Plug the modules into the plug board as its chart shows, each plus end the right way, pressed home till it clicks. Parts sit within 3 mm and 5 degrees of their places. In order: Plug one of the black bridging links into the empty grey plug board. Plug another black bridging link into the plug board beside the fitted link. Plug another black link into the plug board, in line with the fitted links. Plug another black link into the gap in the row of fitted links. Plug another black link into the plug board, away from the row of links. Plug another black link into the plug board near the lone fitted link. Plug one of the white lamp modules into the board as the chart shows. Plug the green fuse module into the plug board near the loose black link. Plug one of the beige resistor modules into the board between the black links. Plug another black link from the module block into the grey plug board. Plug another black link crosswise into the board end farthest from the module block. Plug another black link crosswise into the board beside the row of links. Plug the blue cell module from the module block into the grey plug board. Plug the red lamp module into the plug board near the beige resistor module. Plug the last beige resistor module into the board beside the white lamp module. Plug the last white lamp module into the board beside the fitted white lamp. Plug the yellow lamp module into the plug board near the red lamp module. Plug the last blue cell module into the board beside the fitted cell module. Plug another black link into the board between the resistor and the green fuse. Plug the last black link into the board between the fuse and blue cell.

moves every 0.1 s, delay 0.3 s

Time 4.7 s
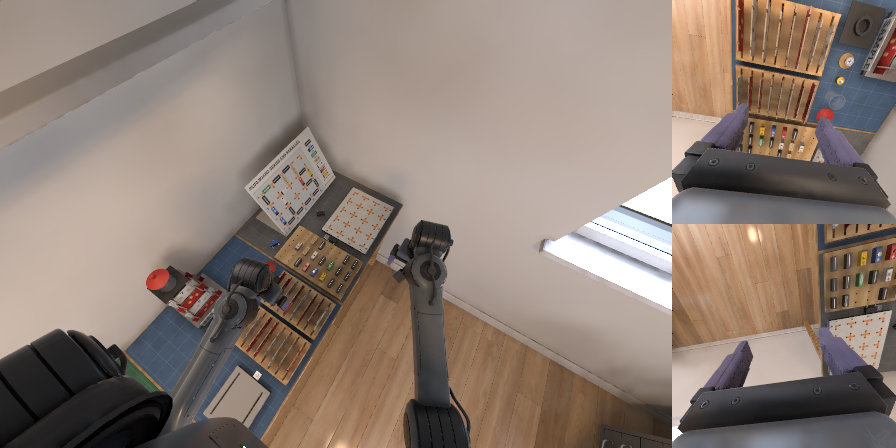C561 R553676309500600500416500554094e543637221 L451690292500600500416500553094e417644208

hold
L500501500
L502505499500500499500e499500500
L505511498500500498500e497500501
L506517497499500498500e496500501
L505521496500500498500e495499502
L503524494e494499501
L499525491e494499501
L497523491500500502500e494499502
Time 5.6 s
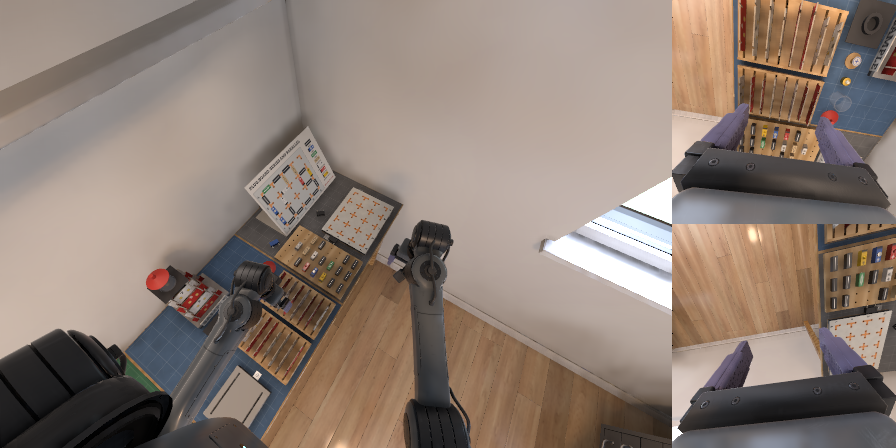C561 R553676309500600500416500554094e543637221 L453696291503600499415503553094e415644209

L495518492500500503500e494499502
L495512493e495499501
L497506496500500501500e498500500
Le498499501
hold
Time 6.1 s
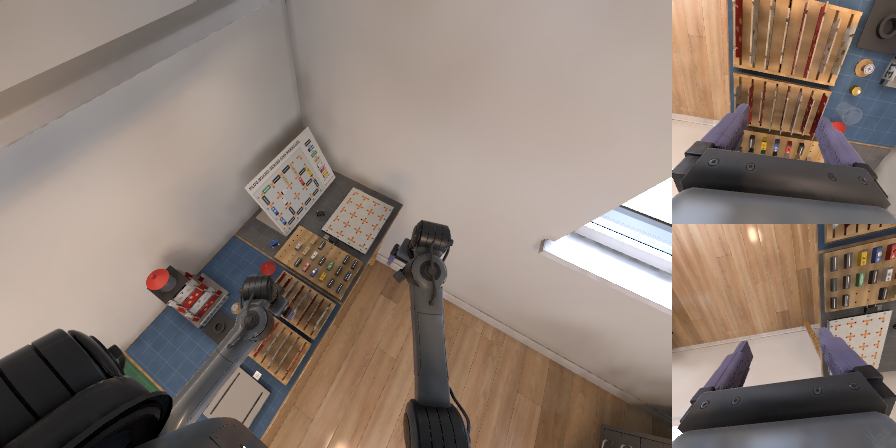C561 R553676309500600500416500554094e543637221 L452707287501600500415501553094e413644209

hold
hold
R501500500
R505503499501499498500
R512508496502498496500
R520513493503497493500
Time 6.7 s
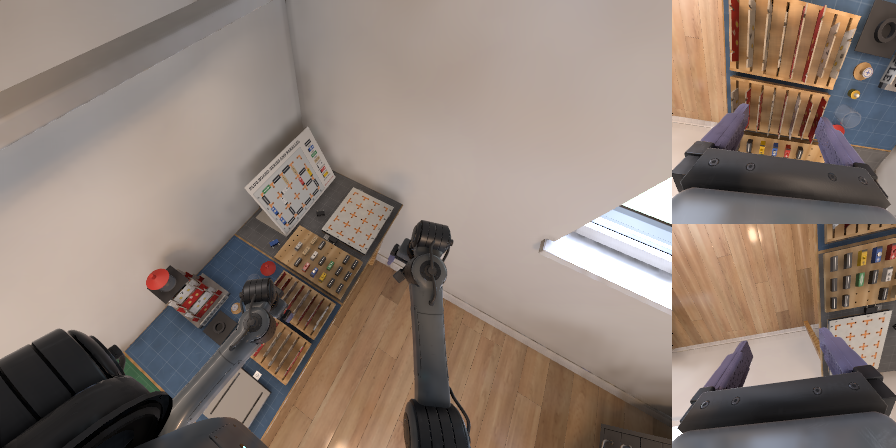C561 R553676309500600500416500554094e543637221 L451709286500600500415500553094e412644210

R527517490504496490500
R531521487506494488500
R531524483507491488500
R528525478507488488500
R522526474507485490500e526510453
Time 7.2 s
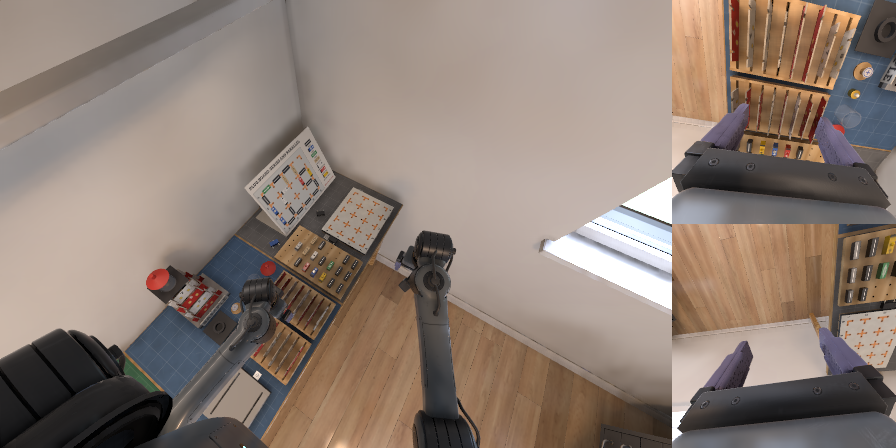C561 R561681306510599505414507550094e548640215 L451709286500600500415500553094e413644209

R514528468506482492500e529506450
R506532458505479495500e531502444
R495533448502478499500e528498445 L500501498
R485529446499478503500e524494449
R480528440496479505500e522490453
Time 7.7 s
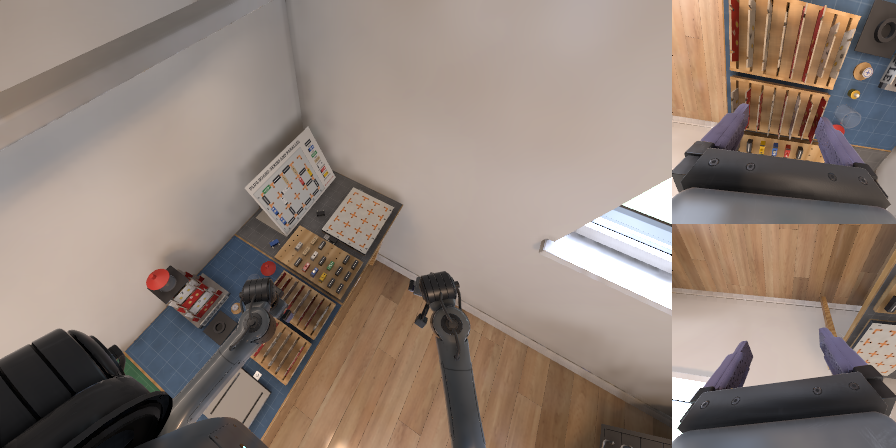C561 R575697291527593524406521526094e565645186 L451709286500600500415500553094e413644209

R477525435494481507500e520487456
R477521433492483508500e518486462
R478516437491485509500e515486469
R482511444492488508500e512488476
R487507455493492506500e509490482
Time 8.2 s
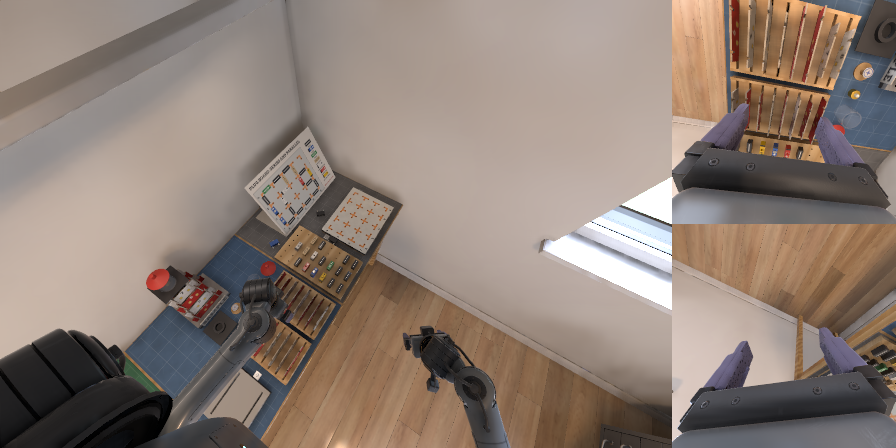C561 R565712259510596527402514487094e577639160 L451709286500600500415500553094e413644209

R491505469494495504500e506493490
R496502486497497502500
R499501497499499501500
R500500500
hold
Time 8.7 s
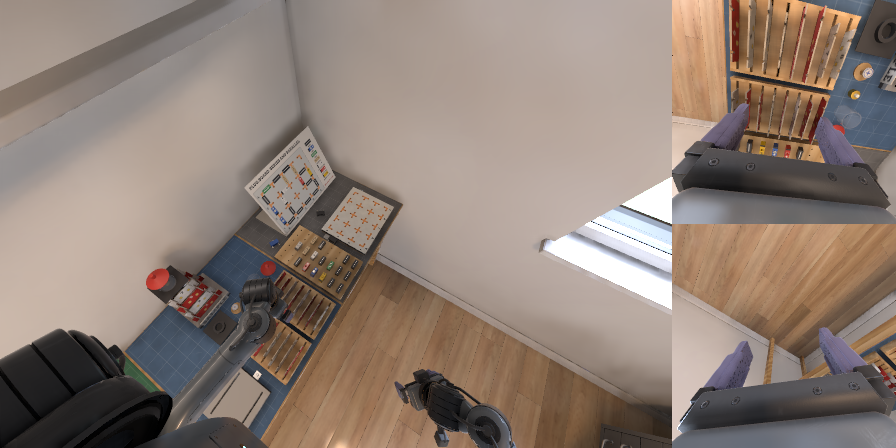C561 R558716235496599515405501470094e582634151 L451709286500600500415500553094e413644209

hold
B502500502
B508502508
B517505517
B527508527
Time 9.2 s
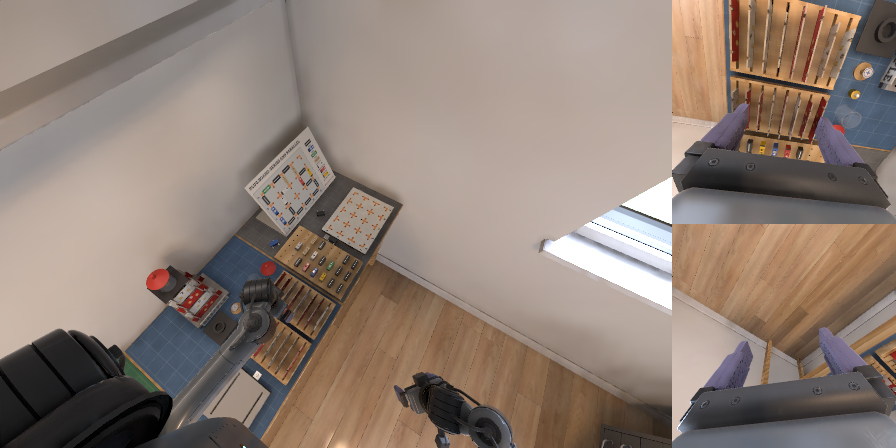C561 R557716234495599514405500469094e582634152 L451709286500600500415500553094e413644209

B536510536
B543513544
B549515551
B555518557
B560519562
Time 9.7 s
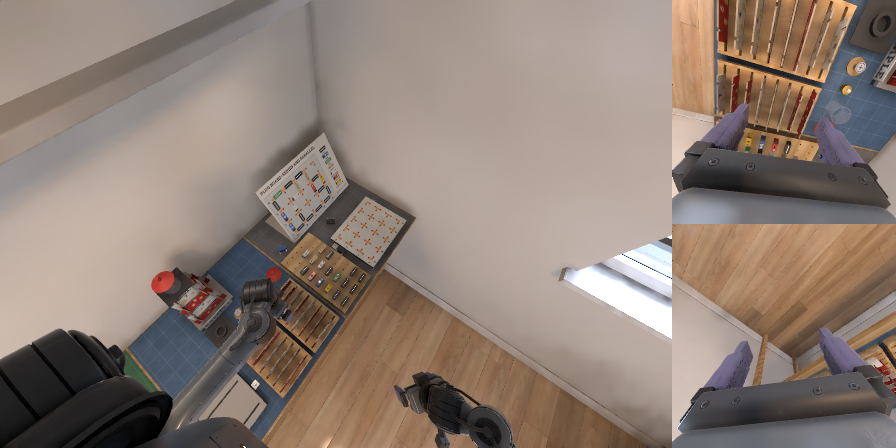C560 R561717240495599514406500467094e585635154 L453710289500600500414500552094e416645211

B563520565
B564521566
B564521566
B562521565
B560520563
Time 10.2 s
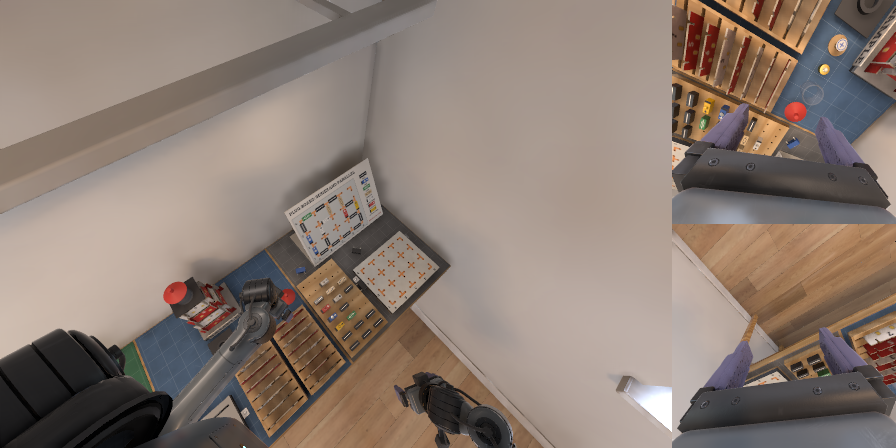C561 R559721248495599514406500465094e586639166 L450713295500600500413501550094e415648217

B556518559
B551516553
B545514546
B538511539
B530508531
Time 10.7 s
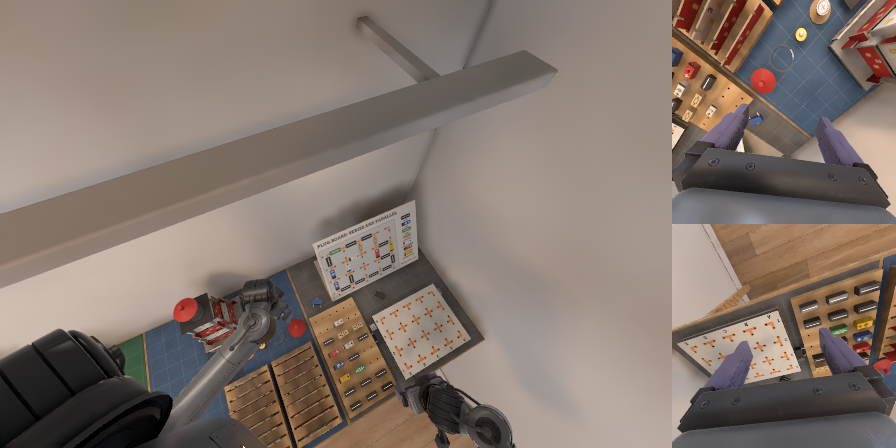C561 R559719243495599514406500465094e586637161 L451711291500600500413501550094e415646212

B520506521
B511503511
hold
hold
hold
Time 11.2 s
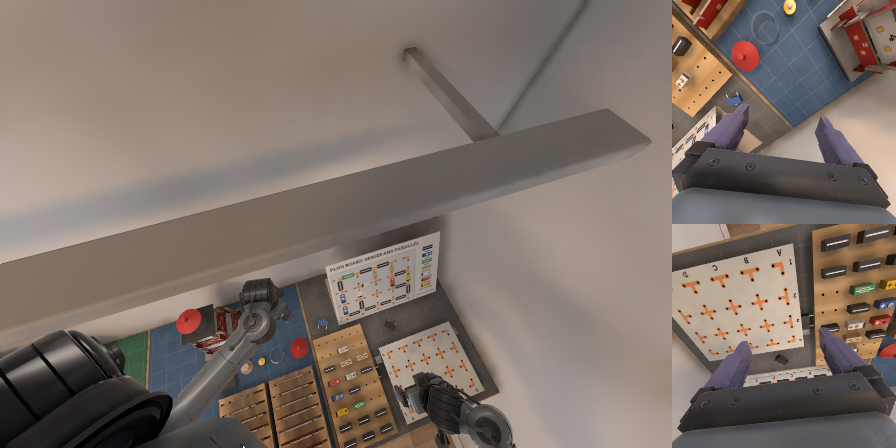C560 R555721237495599514405500469094e579639154 L448713289500600500415500553094e410648212

hold
hold
hold
R491503494499506501460
R480507488498514501460
R470510482497521502460
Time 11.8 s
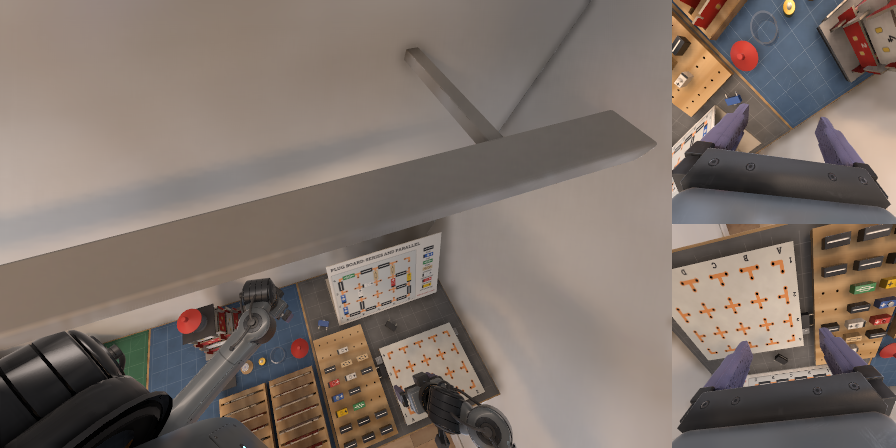C560 R556719234495599514405500469094e581637151 L450712285500600500415500553094e412646209

R466512480497527503500
R467512479497530503500
R468511480496531502500
R470511481496531502500
R470511482497530502460
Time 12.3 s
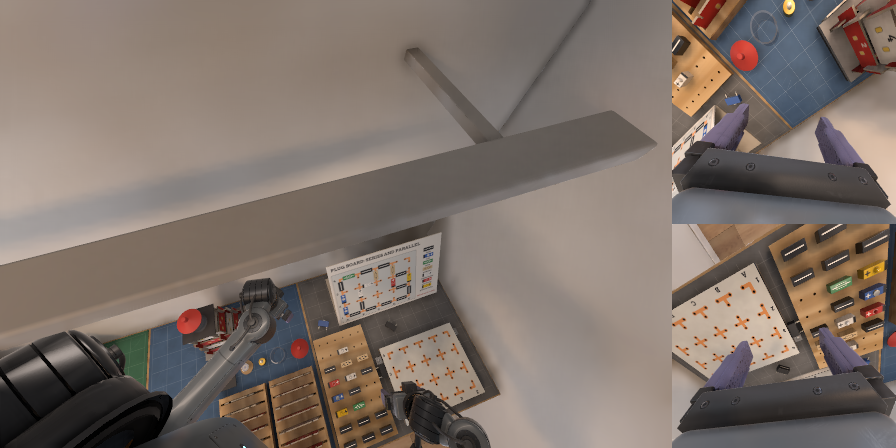C560 R545723227496599512400496499094e572640145 L450711285500600500415500553094e412646209

R471510481497530501464
R471510481497531501500
R469511481497531500500e493501497
R468512480497531500500e495502501
R467513480497530500500e493504503
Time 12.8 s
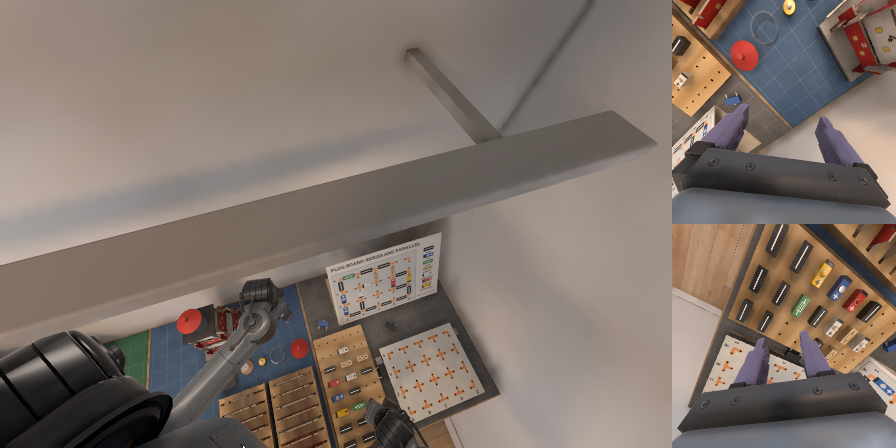C560 R528729216498600506417495555037e560641136 L450711285500600500415500553094e412646209

R467515480497528500500
R476517485498519499500
R487517491499510499500
R496510497500504500500
R498503499
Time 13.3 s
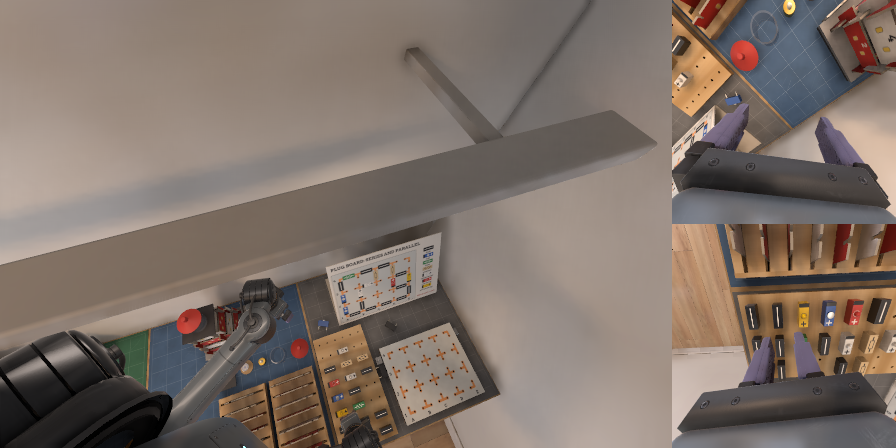C560 R508737204500600500464500593030e554643137 L450711285500600500415500553094e411646209

hold
hold
R500509500
R500518500
R500520500
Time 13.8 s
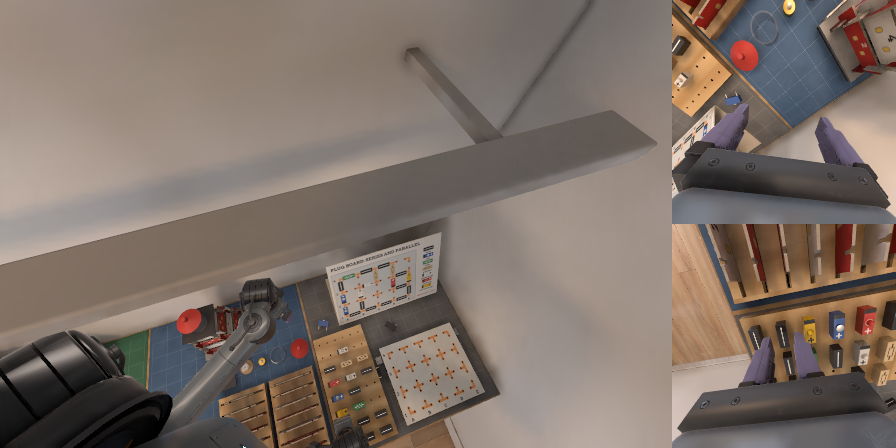C560 R506741202500600500469500595030e552644137 L450711285500600500415500553094e412646209

R501517500
R500510500
R500503500
hold
R500500500500500500470
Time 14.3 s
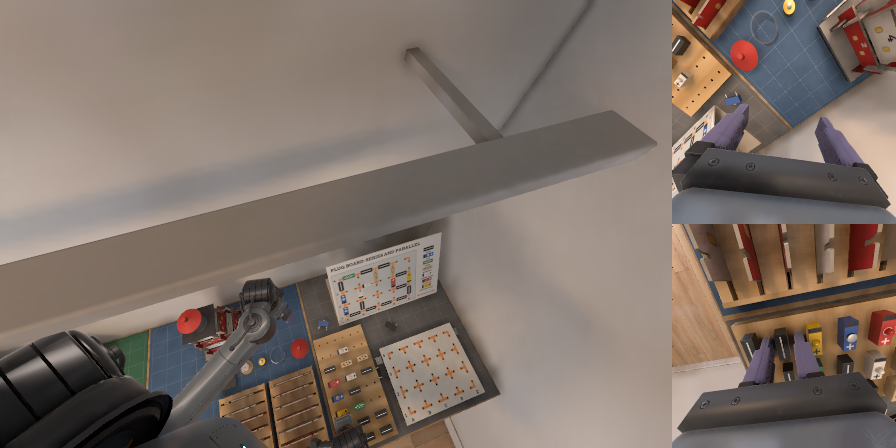C560 R507750202500600500469500595030e548646139 L450711285500600500415500553094e411646209

hold
hold
hold
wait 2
R500498500
R500488500
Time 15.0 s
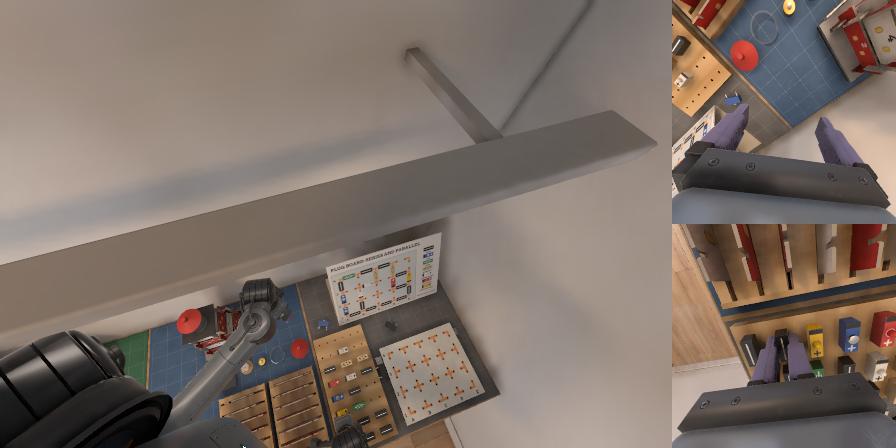C560 R506750202500600500469500595015e548646139 L450711285500600500415500553094e412646209

R502477500
R510468502e516491490
R520466504
R536476508
R546489509
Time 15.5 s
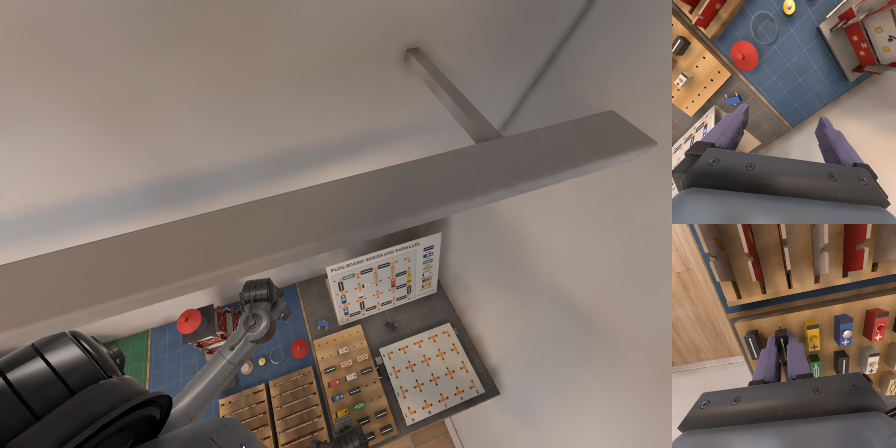C560 R507743202500600500469500595015e552643136 L450711285500600500415500553094e412646208

R552497510
R553500510
R554500510
R554500510e484506506
R554500510e489509513
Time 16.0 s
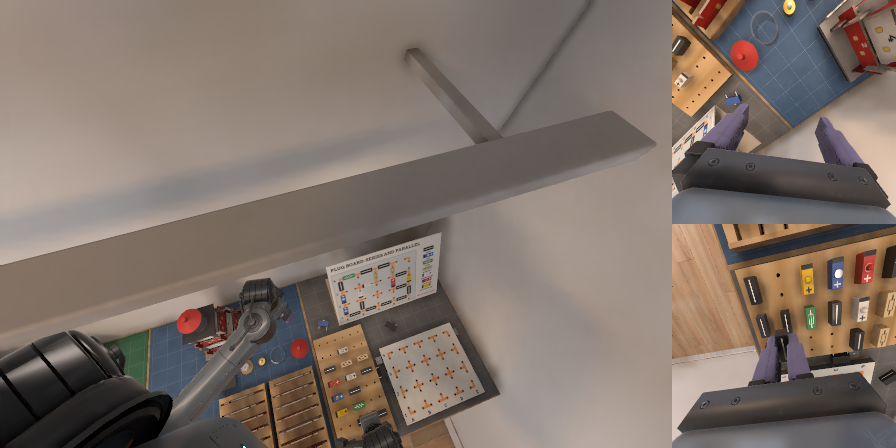C561 R529734207500600500469500595015e548640128 L450712285500600500415500553094e412646208

R553502510e492512518
R547510508
R538518508
R523522505
R508521501
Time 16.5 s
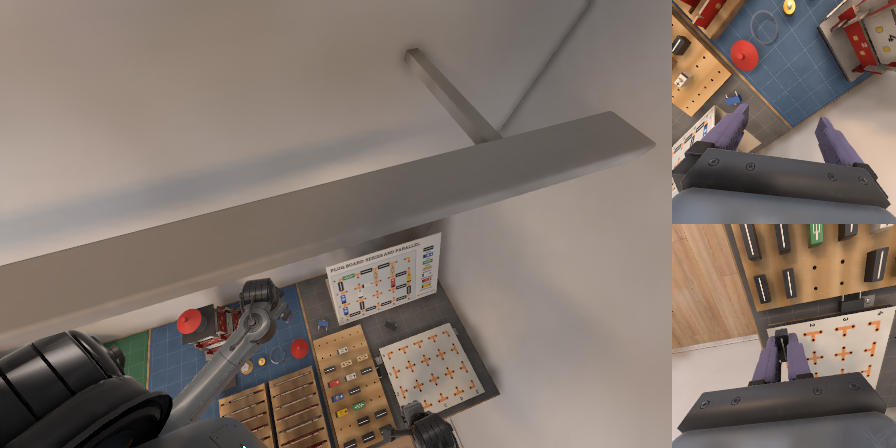C560 R556735212500600500469500595015e541644133 L450712285500600500415500553094e412646208

R500513499
hold
hold
R500500500
hold
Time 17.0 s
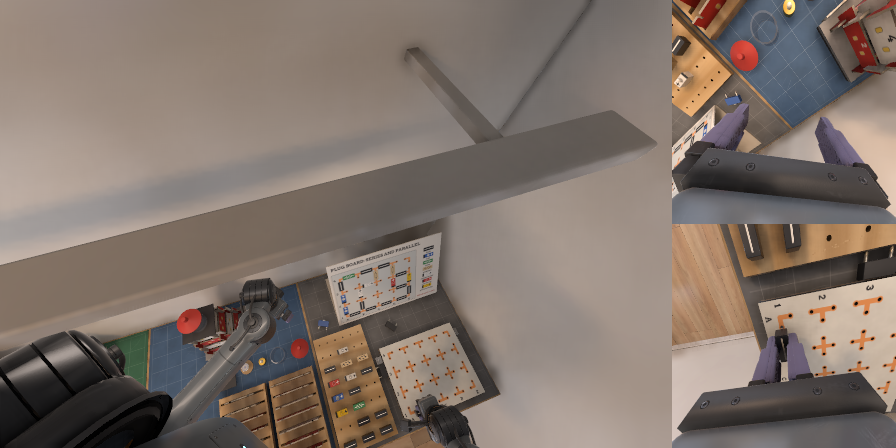C560 R566744214500600500469500595015e546646140 L450711285500600500415500553094e411646209

R500501500
R501502500
R501504500
R500505500
R499506500
R500506500
R500505500
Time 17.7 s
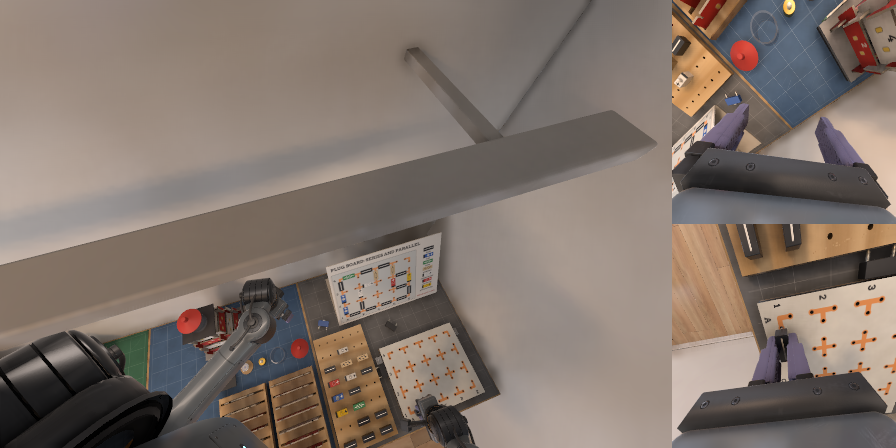C560 R567745214500600500469500595015e547646140 L450711285500600500415500553094e412646209

R500505500
R500506500
R500507500
R500508500
R500507500
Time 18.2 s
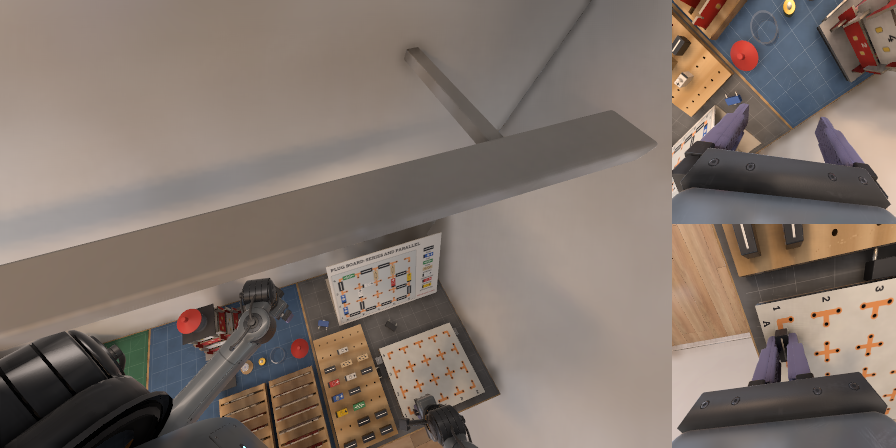C560 R567748214500600500469500595015e548647141 L450711285500600500415500553094e412646209

hold
hold
R500504500500500500510
R500502500500500500515
R500501500
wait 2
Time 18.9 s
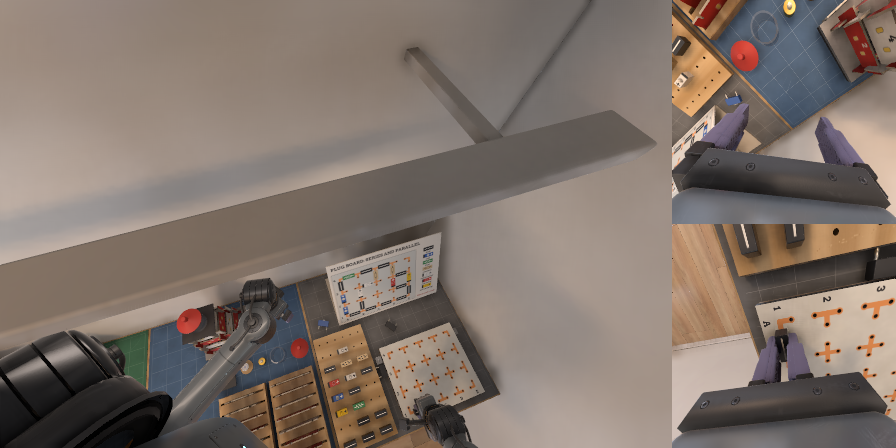C561 R567748214500600500469500595015e548647141 L450712285500600500415500553094e412646209

hold
R500500500
R500498500
R500490500
R497480499
R487475495
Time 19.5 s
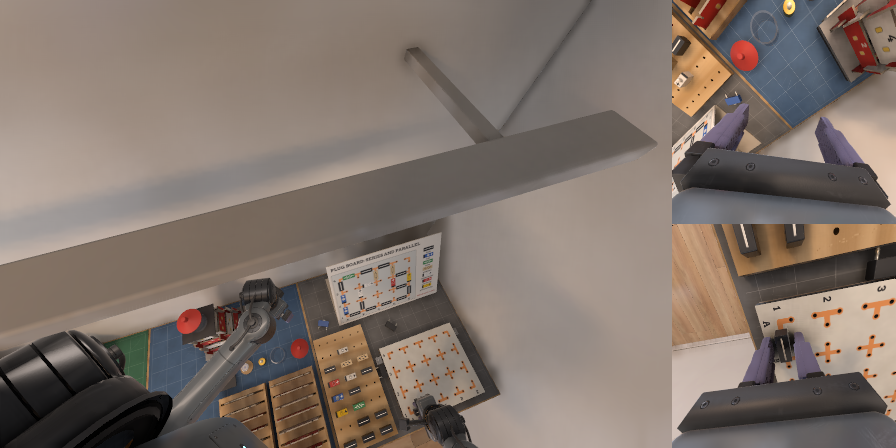C560 R567749214500600500469500595030e548647141 L450711285500600500415500553094e411646209

R474476489e489490477
R462485484e496487473
R456495481
R455501481
R459503482
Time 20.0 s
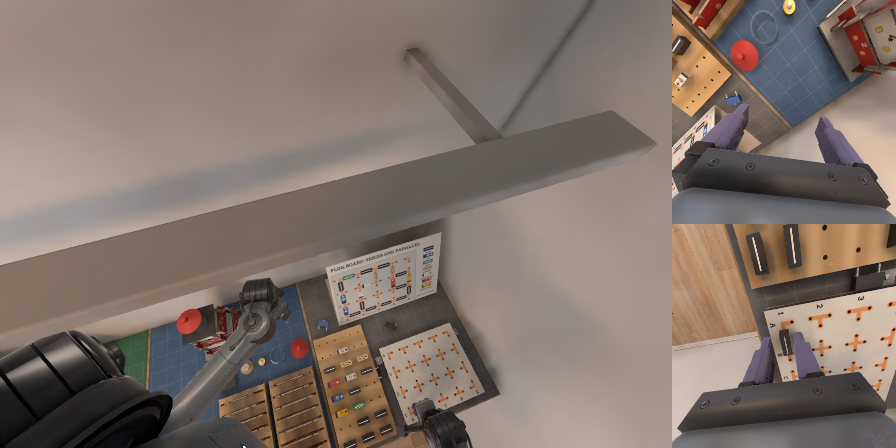C560 R561738211500600500469500595030e543644135 L450711285500600500415500553094e412646208

R472508487
R485513493
R495509498
R499503500
hold
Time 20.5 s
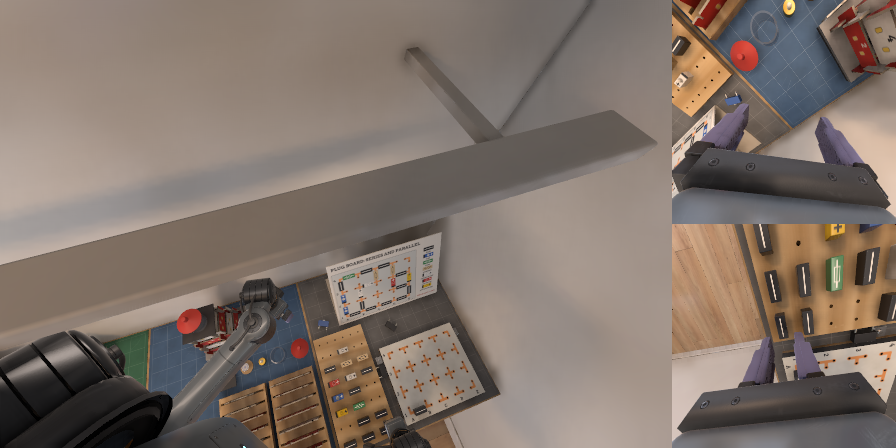C561 R540739202500600500469500595030e547638125 L450711285500600500415500553094e411646209

hold
R500509500
R500518499
R500520500
R500517500501501500470
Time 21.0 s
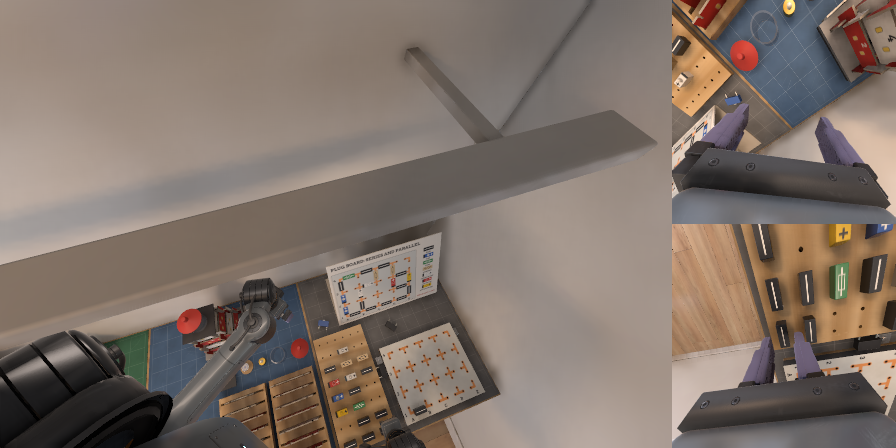C560 R538742202500600500469500595030e547639126 L450711285500600500415500553094e411646209

R500510500
hold
R500500501
hold
hold
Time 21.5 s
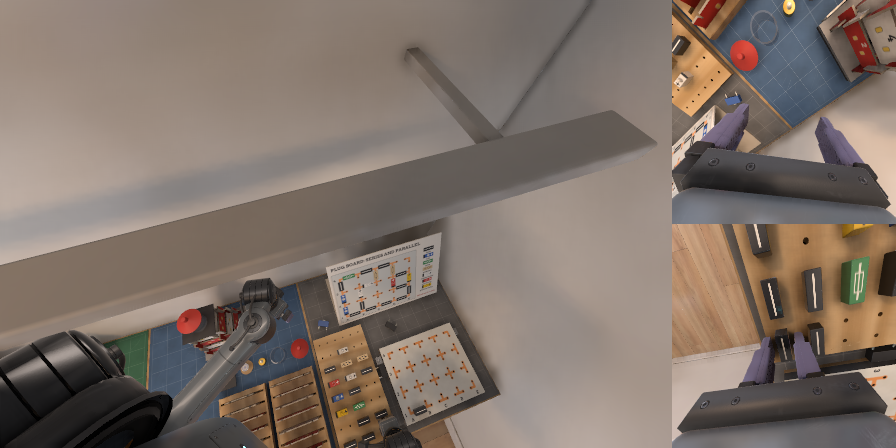C560 R538750201500600500470500595016e547641129 L450711285500600500415500553094e411646209

R500498500
R500487500
R503474501
R514466505e499493490
R527465511
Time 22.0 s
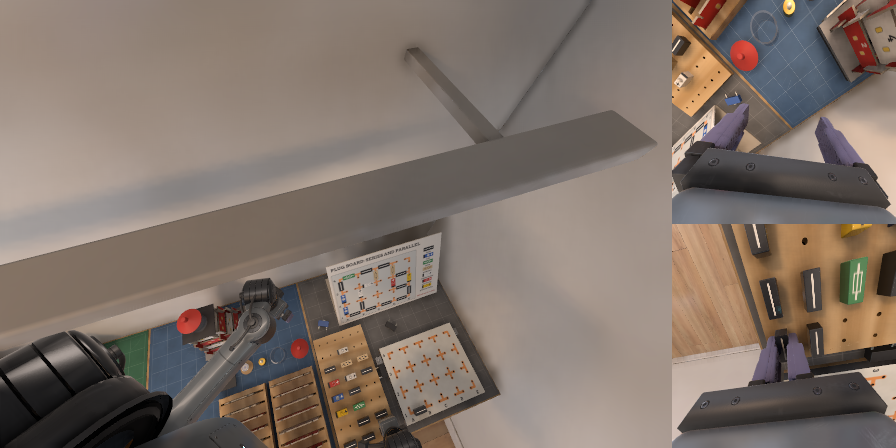C560 R538749201500600500470499595015e547641129 L450711285500600500415500553094e411646209

R542477517
R551492520499500500500
R556499522
R556501522
R553507521
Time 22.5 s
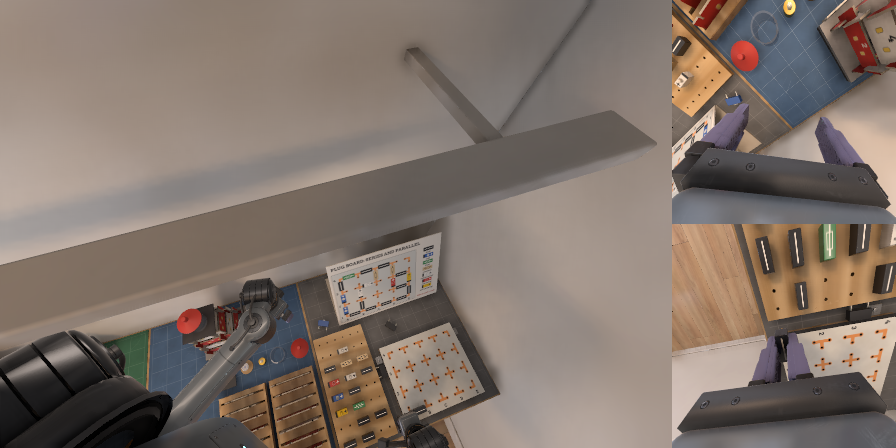C561 R555734208500600501470499595015e541642130 L450712285500600500415500553094e412646209

R546515519
R528522512
R510524504
R501516499
hold
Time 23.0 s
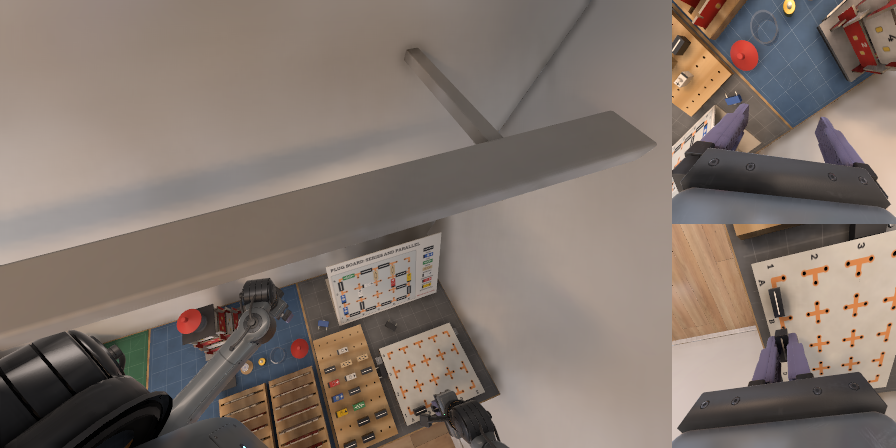C560 R581740219499600500470500595015e548649148 L450711285500600500415500553094e412646208

hold
hold
hold
hold
R500501500
R500504500
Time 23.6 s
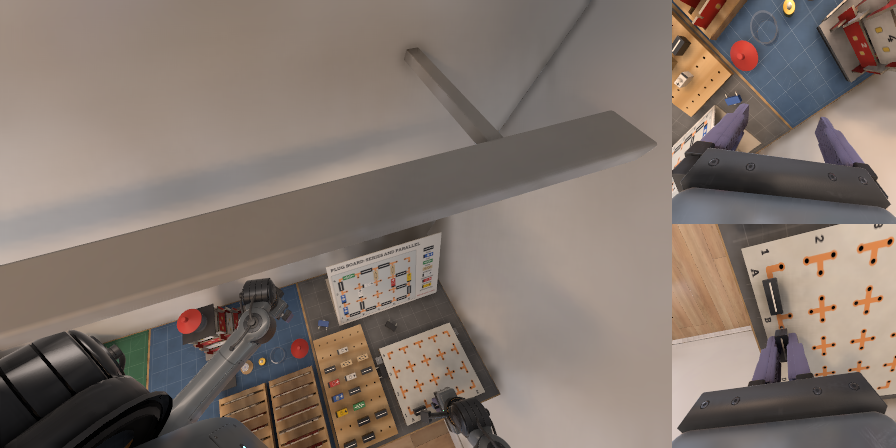C560 R581744218500600500470500595015e550649148 L450712285500600500415500553094e412646208

R500506500
R500506500
R499505500e506499500
R499506500
R499507500
R499508500500500500500
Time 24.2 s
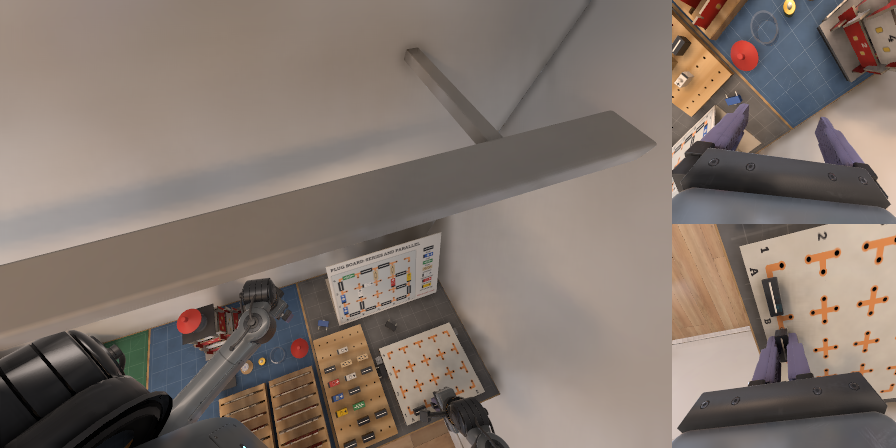C561 R581746218500600500470500595015e551649148 L450712285500600500415500553094e412646209

R499509500
R499509500
hold
hold
R499504500500500500510
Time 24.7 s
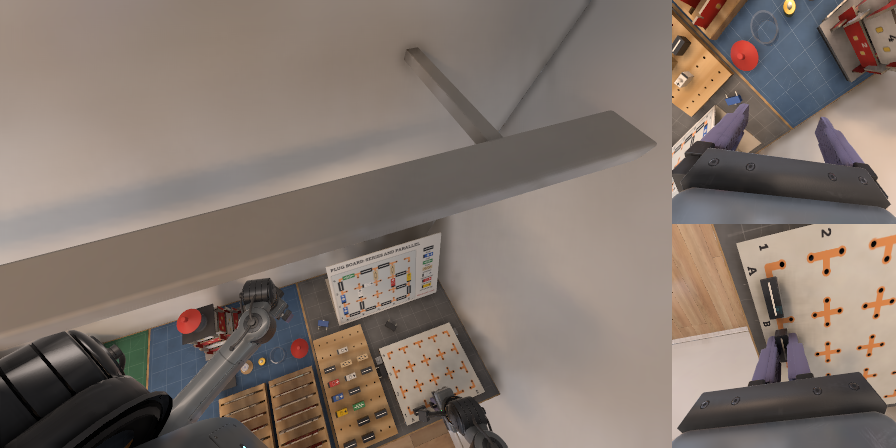C561 R581749218500600500469500595015e552649149 L450712285500600500415500553094e412646209

R499502500500500500515
R499501500
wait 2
R501498501
R500488501
R497478500
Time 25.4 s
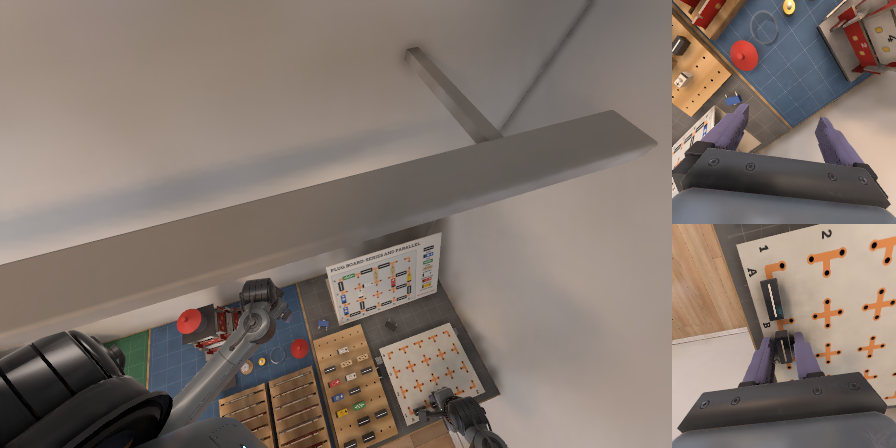C560 R581749218500600500469500595030e552649149 L450711285500600500415500553094e411646209

R483475497
R467477494
R455486492
R449495492
R446499492
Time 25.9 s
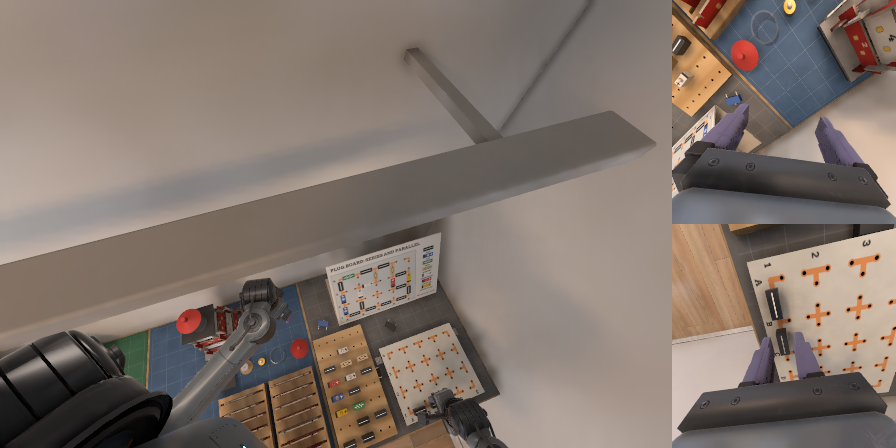C560 R574738217500600500469500595030e545648144 L450711285500600500415500553094e411646209

R446500492
R448501492
R452503493
R466509495
R482513497
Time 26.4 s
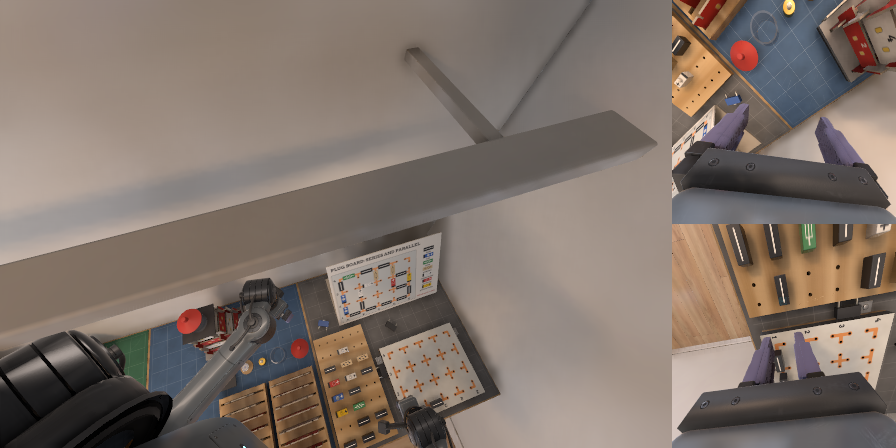C560 R545737213500600499469501595030e544643133 L450711285500600500415500553094e412646209

R493509499e507500503
hold
hold
hold
hold
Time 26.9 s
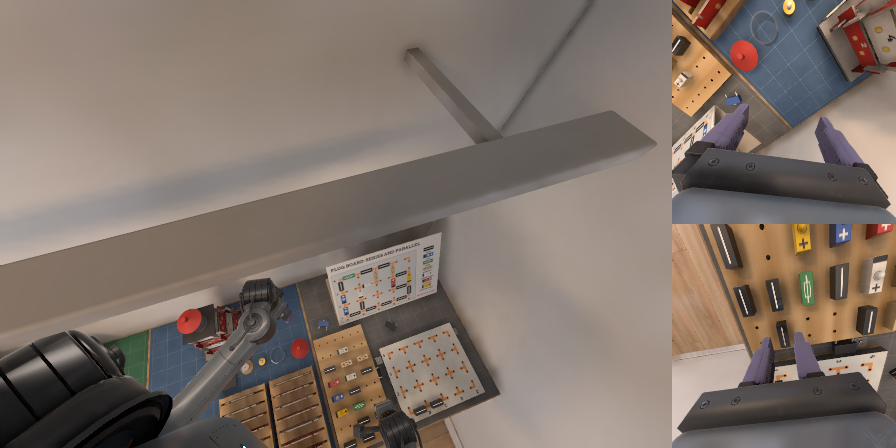C560 R535741211500600500469500595030e547643133 L450711285500600500415500553094e412646209

hold
R500509500
R500518500
R500520501
R500517500
R500510500
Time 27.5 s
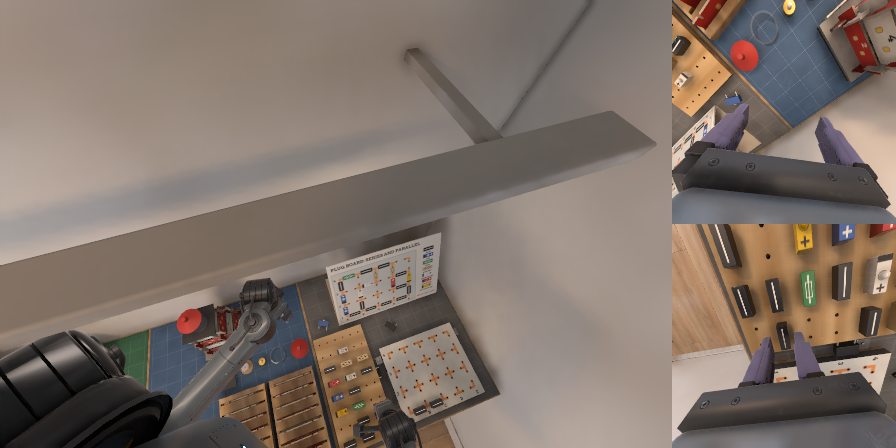C561 R535745211500600500469500595030e548644135 L450712285500600500415500553094e412646208

R500503499
hold
R500500500501501500470
hold
R500500499500500500500
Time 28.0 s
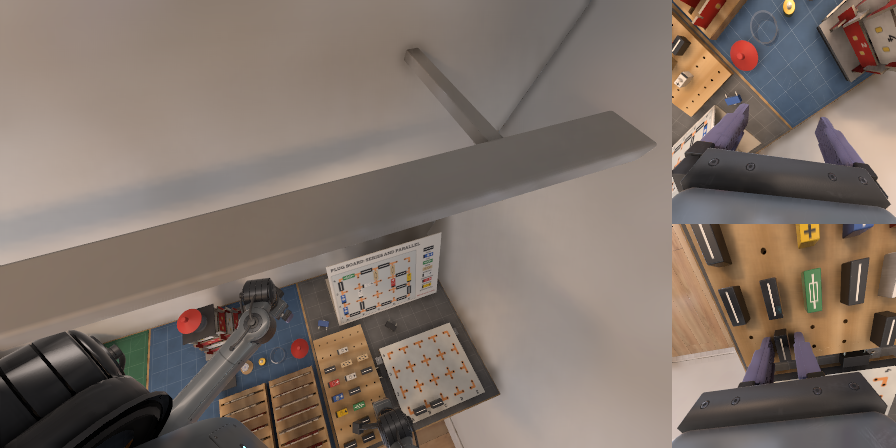C560 R535750211500600500469500595030e548645137 L450712285500600500415500553094e412646208

hold
hold
hold
R500498500
R500489500
